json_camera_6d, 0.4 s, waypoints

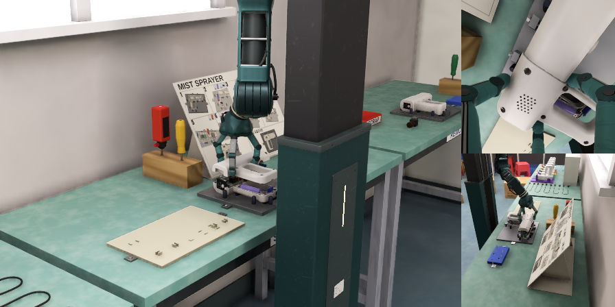R 15 33 1820, -1 95 30, 78 20 -59, 89, tips 0 -53 152, 45 26 152, -47 27 153. Base. Camera 674, 0 -95 -30
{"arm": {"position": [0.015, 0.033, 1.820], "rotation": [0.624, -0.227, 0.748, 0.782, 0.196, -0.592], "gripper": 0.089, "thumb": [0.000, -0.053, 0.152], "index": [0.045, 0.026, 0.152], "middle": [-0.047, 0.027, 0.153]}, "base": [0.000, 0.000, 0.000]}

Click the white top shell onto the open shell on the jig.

{"arm": {"position": [0.018, 0.044, 1.826], "rotation": [0.624, -0.232, 0.746, 0.782, 0.189, -0.594], "gripper": 0.075, "thumb": [0.000, -0.033, 0.149], "index": [0.016, 0.011, 0.145], "middle": [-0.018, 0.013, 0.147]}, "base": [0.000, 0.000, 0.000]}
